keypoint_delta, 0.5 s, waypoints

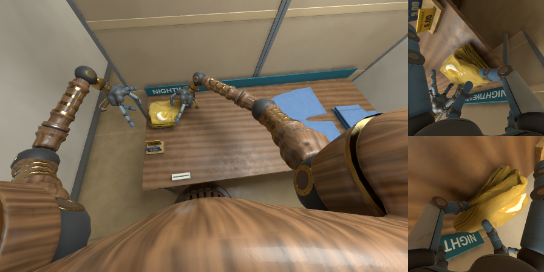R -191 794 638, -59 80 -9, -81 -59 5, 49, tips 0 -35 177, 144 0 159, 0 34 176, -145 0 159. L -436 702 560, 42 91 6, -90 42 -14, 30, tips 0 25 179, 146 0 158, 0 -25 179, -146 0 157. Base. Camera 870, 0 89 45, 100 0 0

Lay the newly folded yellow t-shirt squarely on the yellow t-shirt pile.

R502506501447461499528516495t500525488i490500508m500465482r510500507 L501499501494503497502501499t500500500i500500500m500499500r500500500 B500499500
